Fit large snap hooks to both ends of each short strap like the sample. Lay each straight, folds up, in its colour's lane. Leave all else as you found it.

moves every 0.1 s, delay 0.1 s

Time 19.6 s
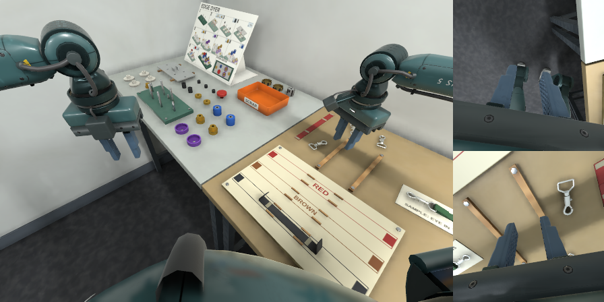C545 R586588351507600503454500589032e619526285 L445573321500600500599500517032e386521276

R539500545502468498500
R538503544502468498500
R536508542503469498500
R532515538503472498500
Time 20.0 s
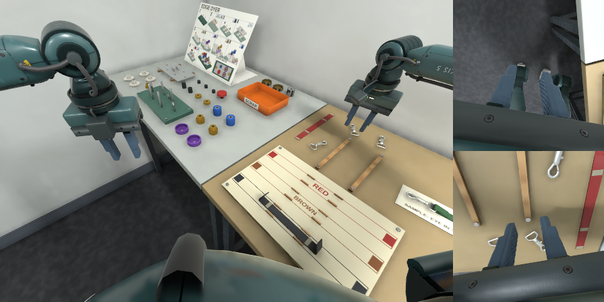C545 R602589368506599509420500560032e614527292 L445573322500600500599500517032e386521276

R528520533502477498500
R520520526502482499500
R513517518502488500500
R506511510501493500500
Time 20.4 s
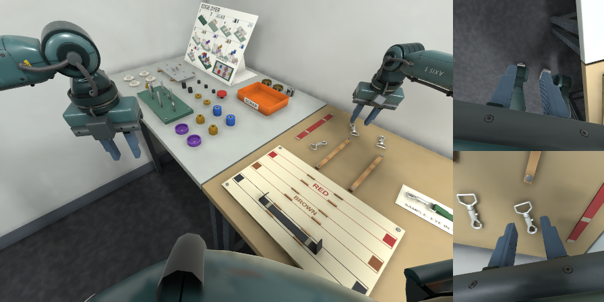C545 R613596380504599513406500533032e607532300 L445573321500600500599500517032e386521275

R502505504
hold
hold
R500506501
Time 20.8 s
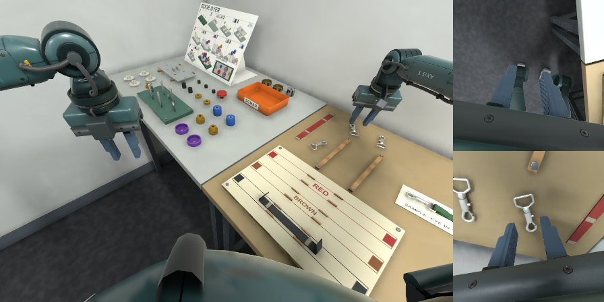C545 R614598382504599513404500529032e606533301 L445573322500600500599500517032e386521276

R500511501
R499517501
R500518500
R500514500
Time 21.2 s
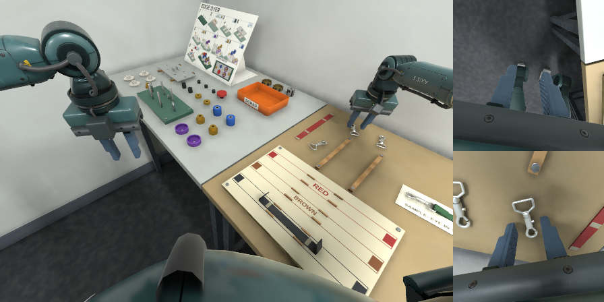C545 R614604382504599513404500529032e604536302 L445573322500600500599500517032e386521276

R500508500
hold
R500502500
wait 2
R500502500500500500468
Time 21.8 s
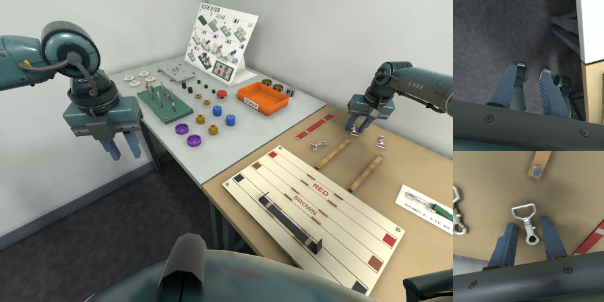C545 R615606382504599513404500529032e604537302 L445573322500600500599500517032e386521276

hold
hold
hold
hold
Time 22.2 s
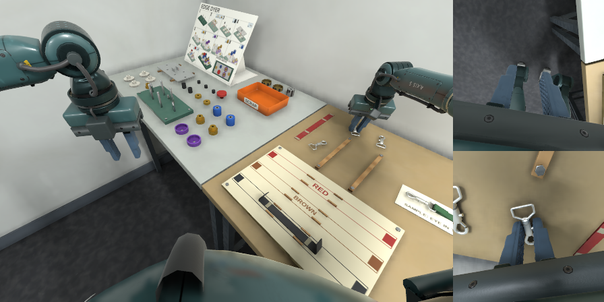C545 R615606382504599513404500530011e604536302 L445573322500600500599500517032e386521276

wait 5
R499499500
R499494500
R497484499
R493473496500498500500
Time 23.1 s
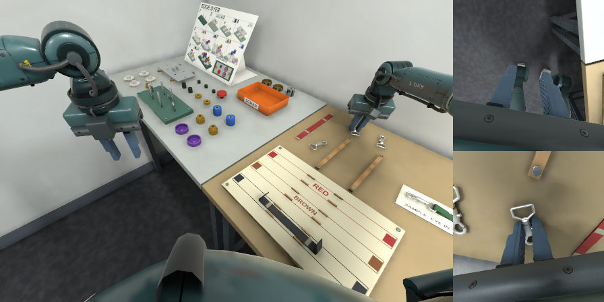C545 R614604382504599513404500529011e605535301 L445573321500600500599500517032e386521275

R486468489500495500500
R477467481500493500500e520480481
R467473474500490500500e521482478
R458482468499487500500
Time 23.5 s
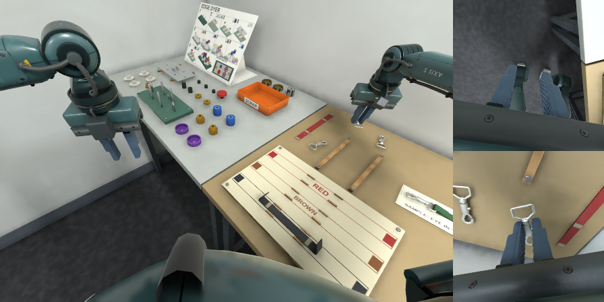C545 R607591377503599514402500522011e613527294 L445573322500600500599500517032e386521276

R453492464499486500500
R451497462499485500500
R450499462500485501500
R450500462500484501500
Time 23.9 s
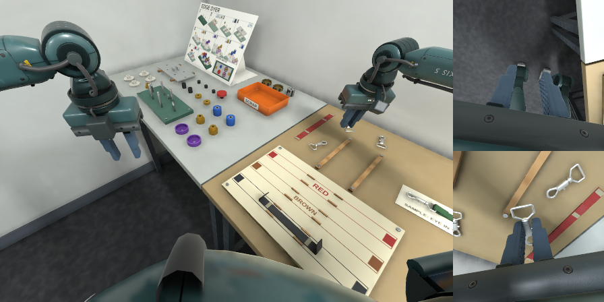C545 R588588362501599514400501502011e619527286 L445573322500600500599500517032e386521276

R450501462499484500500
R449501461499484500500
R449501461499485501500e497495503
R449501461499485501500
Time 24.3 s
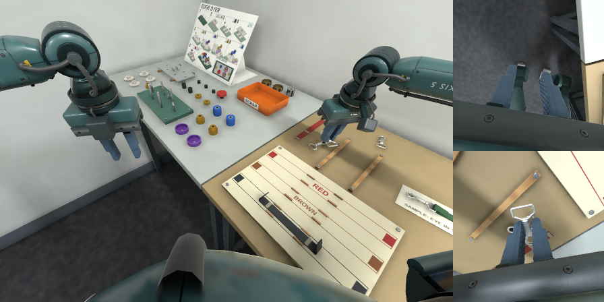C545 R567588346498599514402501479011e619526285 L445573322500600500599500517032e386521276

R449500462499485500500
R450501462500484500500
R450502462500484500500
R450502461499485501500
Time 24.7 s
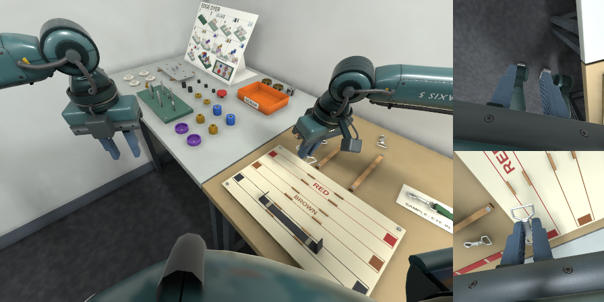C545 R546587331495599513409501458011e614524291 L445573322500600500599500517032e386521276

R452503464499486501500
R457507467499487500500e471494527
R465508473500489500500
R475507481500492501500
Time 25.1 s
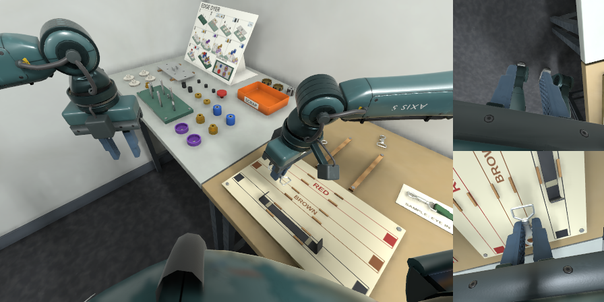C545 R527590316492599511419501441011e603522302 L445573322500600500599500517032e386521276

R487505489500495501500
R495502496
hold
hold
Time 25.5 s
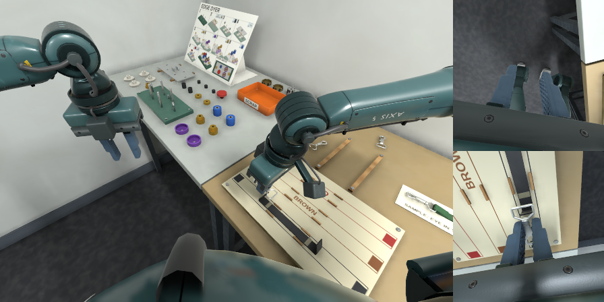C545 R522592312491599511423500437011e600523304 L445573322500600500599500517032e386521276

R500500500
R499501501
R498503502500501500500
R496505504
R495507506500501500500
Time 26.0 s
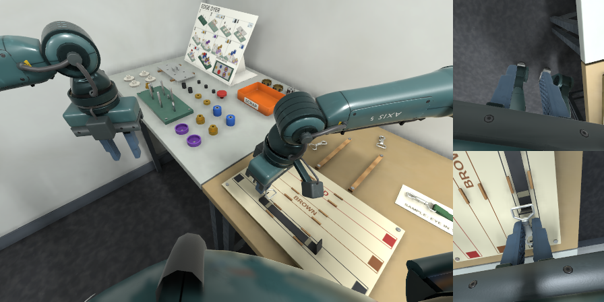C545 R521592313491599511422500437011e599524305 L445573322500600500599500517032e386521276

R495509506
R497510504500501500500
R498511503
R497513504
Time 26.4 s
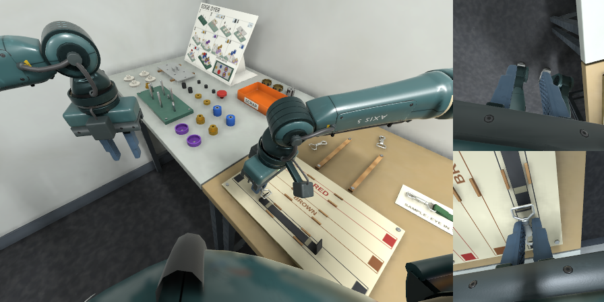C545 R519596315491599511421500438011e597526307 L445573322500600500599500517032e386521276

R496515505
R496515505
R497512503
R498508502
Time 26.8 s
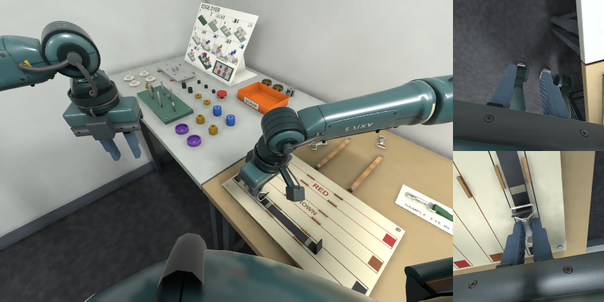C545 R518602317491599511421500438011e595529308 L445573322500600500599500517032e386521276

R499504501
hold
hold
R500505500500500500521
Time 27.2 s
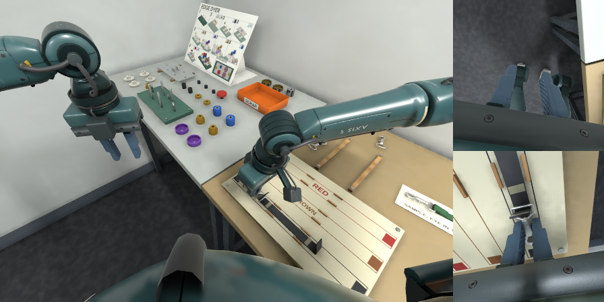C545 R518603317491599511421500438011e595529309 L445573322500600500599500517032e386521276

hold
hold
R498505499
hold
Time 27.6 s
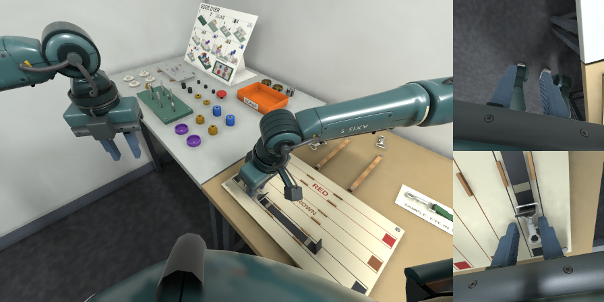C545 R518603318492599512421501438030e595529308 L445573322500600500599500517032e385521276

hold
R496501497499500501500
R497495497498500500500
R504485500497500498500
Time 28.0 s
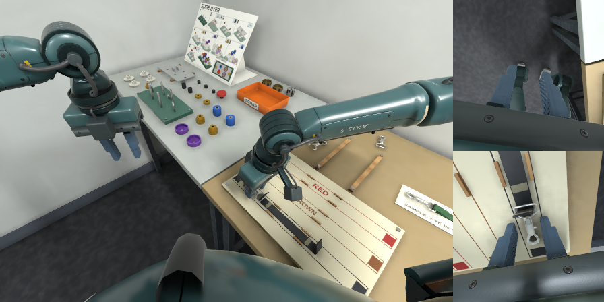C545 R518602317492599510421500438032e595528309 L445573321500600500599500517032e386521276

R513475504494499495500
R518475501492499494500e507483494
R519483493494499495500
R518494487497500497500
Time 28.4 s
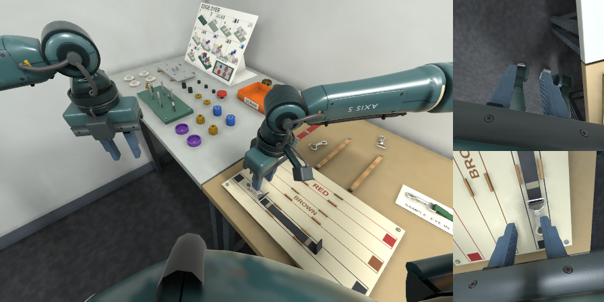C545 R524593317499600501422500437032e598523306 L445573322500600500599500517032e386521276

R515503485
R511508487
R509510489
R507512492499500500500
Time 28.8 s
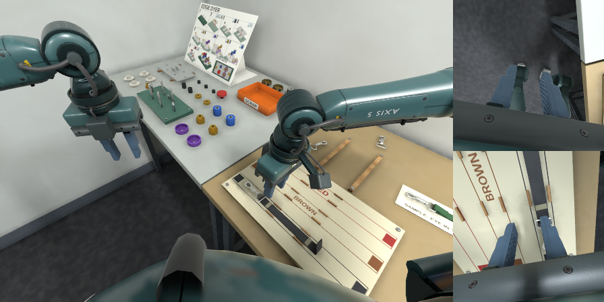C545 R529595311500600501422500437032e602524303 L445573322500600500599500517032e386521276

R505514494
R503514496
R502513498
R500512500
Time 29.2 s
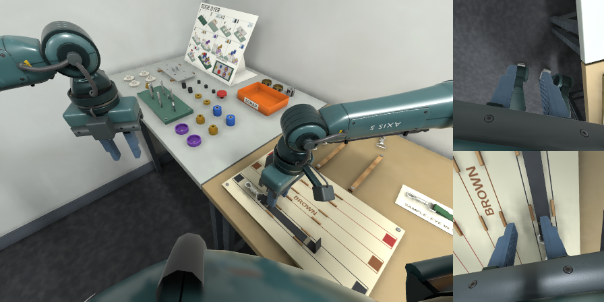C545 R531601310500600500422500437032e603527303 L445573322500600500599500517032e386521276

R499509501
R499507501
hold
hold
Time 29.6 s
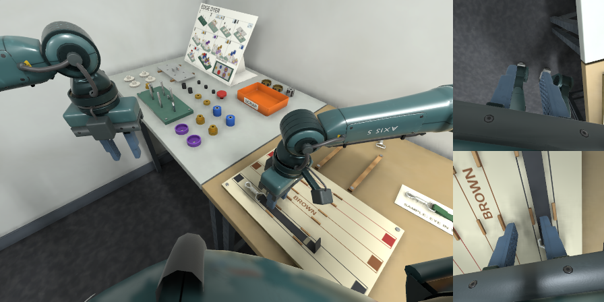C545 R531602310499600500422499437032e603528303 L445573322500600501599500517032e386521276

hold
R499502501
R500495502
R505483504500502499500
R513473507501505499500
R525472514501509500500e521488479
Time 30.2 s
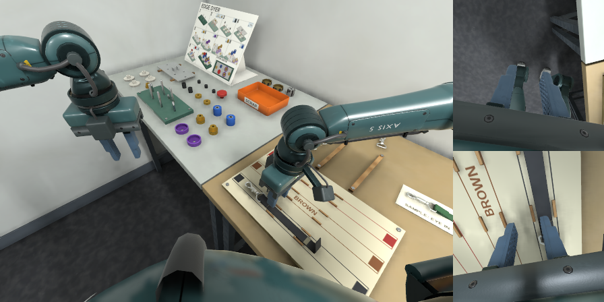C545 R532597311500600500421500439032e606525300 L445573321500600500599500517032e386521276

R536477521500513500500e527491472
R545485527500517500500
R550492529500519500500
R554497531500519500500
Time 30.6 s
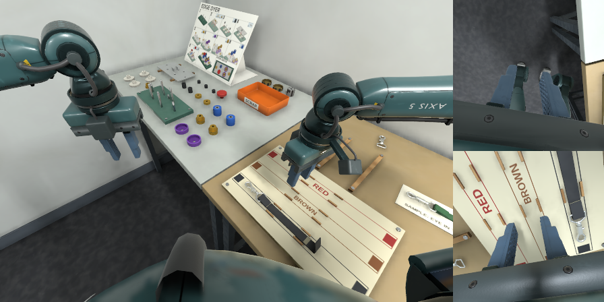C545 R548589320500600500410500456032e617524288 L445573322500600500599500517032e386521276

R555500532500519500500
R555501532500520499500
R554500531500520499500
R554500531500520499500
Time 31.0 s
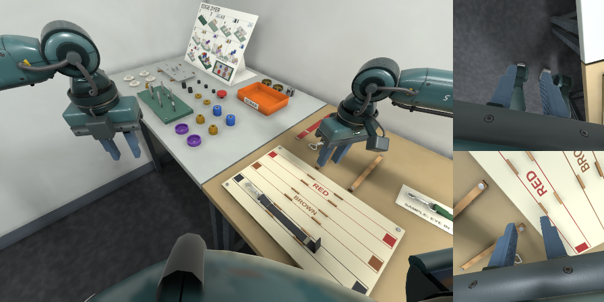C545 R571589333500600500402500483032e623528279 L445573322500600500599500517032e386521276

R554500532500520500500e503500494
R555500532501520500500e500499500
R554500532501520499500e498499504
R554500532500520499500e495498508
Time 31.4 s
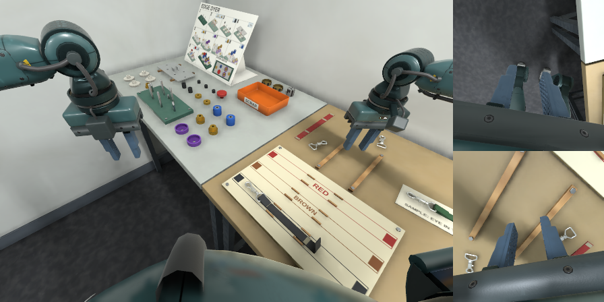C545 R594588345499600500401499512032e624528278 L445573322500600500599500517032e386521276

R553501532500519499500
R552504532501519499500
R549509530501518500500
R544517526501516500500
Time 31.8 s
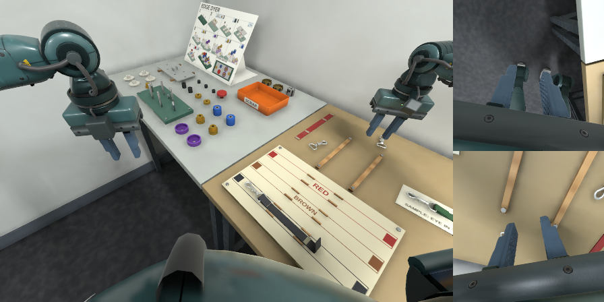C545 R616590358500600500408500539032e620528285 L445573322500600500599500517032e386521276

R536522522500513499500
R525521517500509499500
R514516511501506499500
R506510506
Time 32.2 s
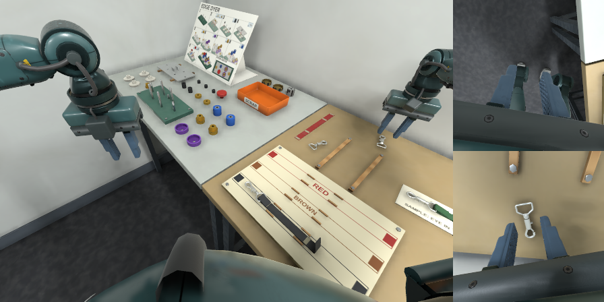C545 R630597365499600499416500554032e613532294 L445573321500600500599500517032e386521275

hold
R500501501500500500500
hold
hold
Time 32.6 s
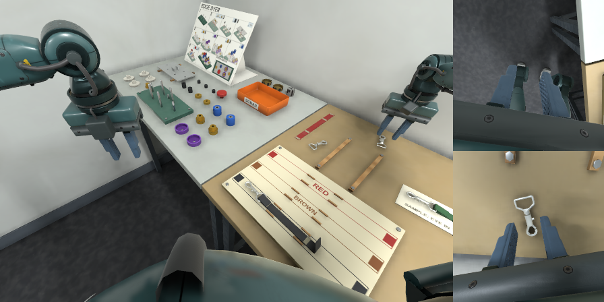C545 R631599366500600500417500555032e612533295 L445573322500600500599500517032e386521276

R499504500
R499509500
R499515500
R500517500
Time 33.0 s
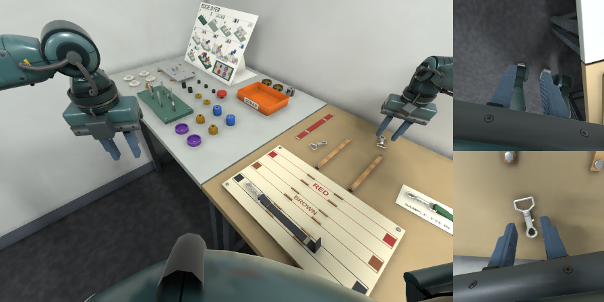C545 R631601366500600500417500555032e612534295 L445573322500600500599500517032e386521276

R500513500
R500508500
hold
hold
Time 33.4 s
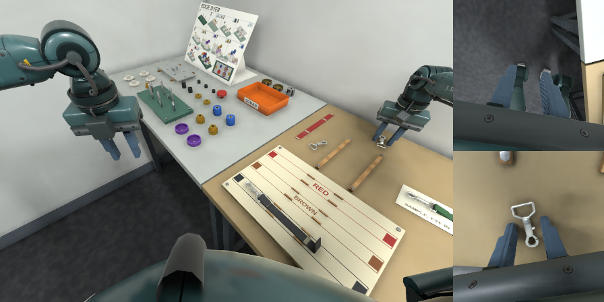C545 R631606367500600500417500555032e611536296 L445573322500600500599500517032e386521276

hold
R500502500500500500468 L498500503500494500500
L494500507500486500500
L489500513500474500500
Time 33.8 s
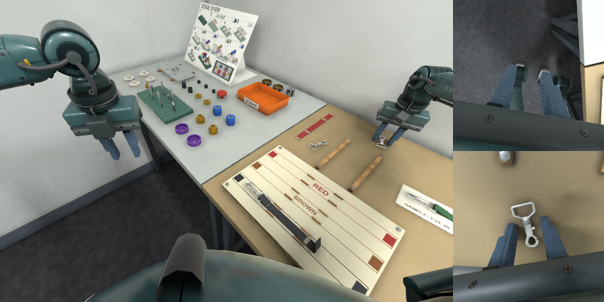C545 R631606366500600500417500555024e611536296 L444573323500600501597500526032e386521276

L485501518500463500500
L482501521500454500500
R499501500 L480500523500450500500
R499497500 L479500525500448500500e503495502
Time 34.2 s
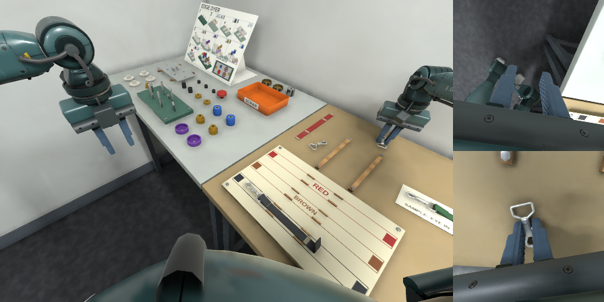C545 R631606366500600500417500555011e611535296 L437573331500600500564500577032e386521276

R499490500 L479500525500447500500
R496478497500501500500 L479499525500446500500
R491470494500502500500 L479500525500447500500
R481467488500504500500 L478501524500447501500
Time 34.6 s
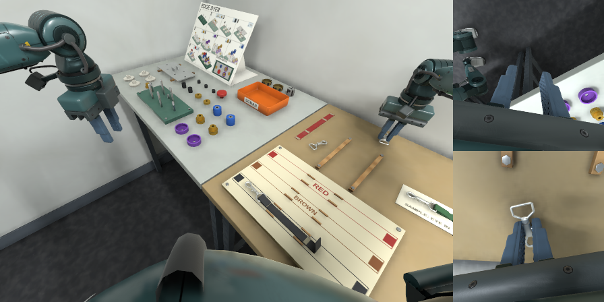C545 R629598365500600500417500556011e614532293 L428573341500600499493501600032e388520278

R471469482500505500500e518482476 L478500524501447501500
R462476475500506500500 L479500525501447500500
R455485470499508501500 L479500525501447500500
R450494468499509501500 L479500525500447500500
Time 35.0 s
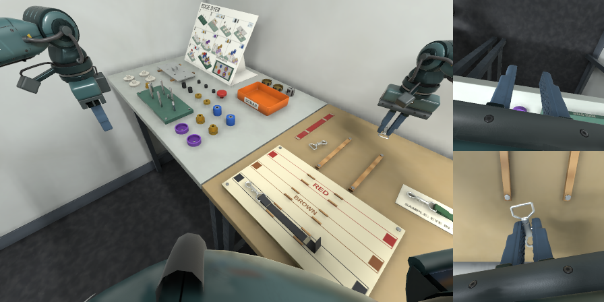C545 R614588356501600501423500563011e622527282 L419573352500600500426501567032e392521282

R448498467499509501500 L479500524500448501500
R447500466500509501500 L480500522500451501500
R448501467500509501500 L483500520501457501500
R447501467499509501500 L488500515501468500500
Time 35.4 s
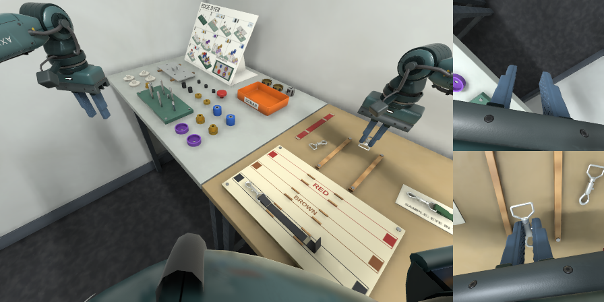C545 R592587343500600501431499573011e625528275 L410573361500600499400500503032e399521287

R447501467499509501500 L492500510501480500500
R447500466499508500500e496495507 L496500505500490500500
R447500466499508500500e494492511
R447501467499509501500
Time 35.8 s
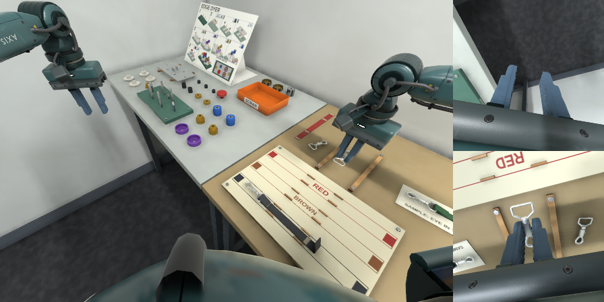C545 R571588329501600500441500581011e624527277 L408573363500600500401500484032e402522289

R447501467500509501500
R447501467500509501500
R447500467499509501500
R447501467499509501500
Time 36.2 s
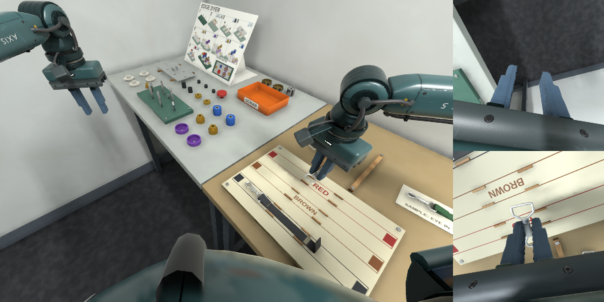C545 R549587315500600501452500588011e617524287 L408573363500600500401500484032e402522289

R447500467499509500500e466485538
R448500467500509500500
R448500467500509501500
R448501467499509501500
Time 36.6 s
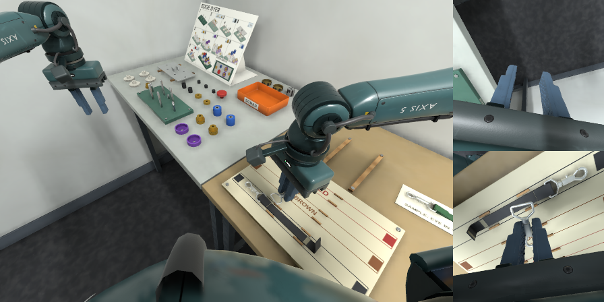C545 R527588302501600501463500593011e600519303 L408573363500600500401500484032e402522289

R447500467499509501500e437490533
R447500467500509500500e430490528
R448500467500509501500e431493521
R452500469499509501500e434496513
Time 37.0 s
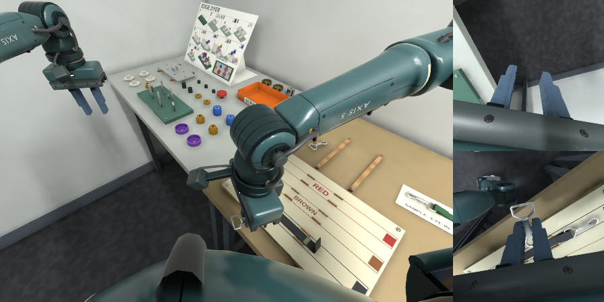C545 R505588288501600500475500597011e572515315 L408573363500600500401500484032e402522289

R457500473499508501500
R468500480500506501500
R479500487
R490499495500502500500
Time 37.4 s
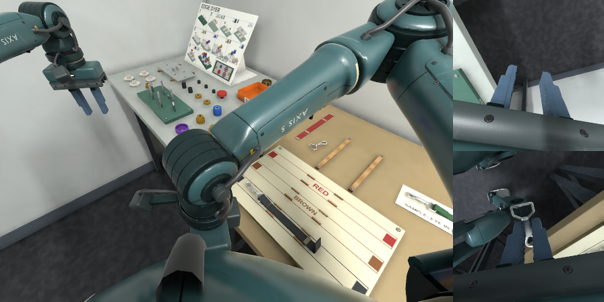C545 R491588279500600500483500599011e553514317 L408573363500600500401500484032e402522289

hold
R500500500
hold
hold
B501500495
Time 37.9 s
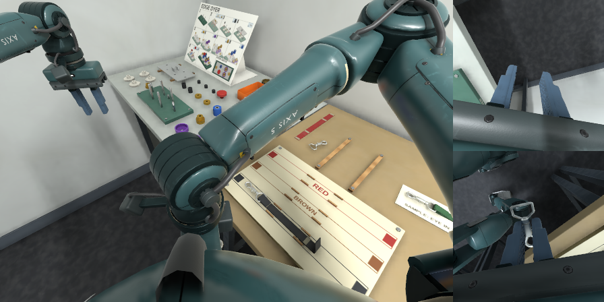C545 R490588279500600500484500599011e552514317 L408573363500600500401500484032e402522289

B502500487
B503500477
B504501468
B505501459
